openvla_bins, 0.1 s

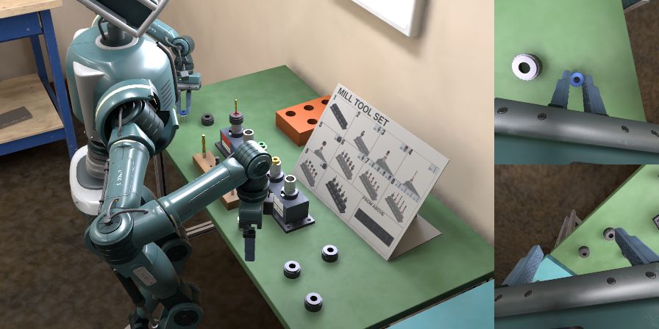R 10 156 1406, 0 79 61, 8 -61 79, 110. L -208 -179 2106, -3 93 36, -100 -6 8, 20. Base. Camera 2014, 0 -79 -61

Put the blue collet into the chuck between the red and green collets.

128 128 128 128 128 128 255 130 117 119 128 128 128 23 128 128 128
